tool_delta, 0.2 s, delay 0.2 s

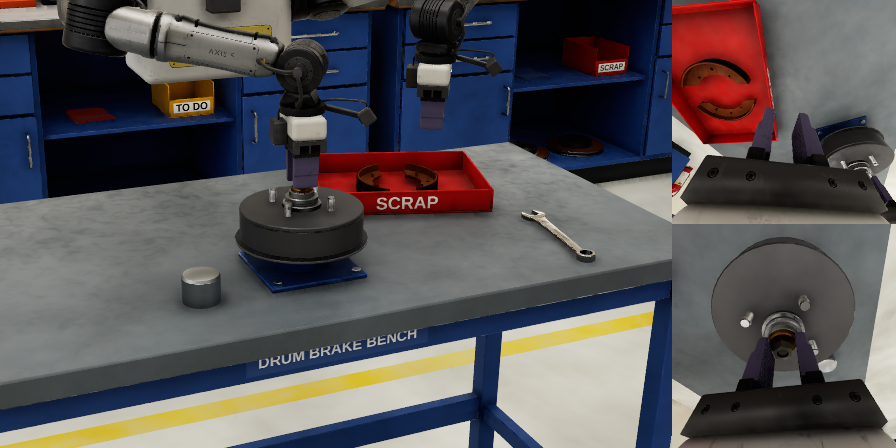R -45 527 1566, 0 100 0, 28 0 -96, 29. L 175 493 1784, 0 100 0, -15 0 -99, 25. Base. Camera 682, 1 36 93, 100 -1 0

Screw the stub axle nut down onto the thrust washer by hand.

R500499500500500458500 L500500500 B500500500
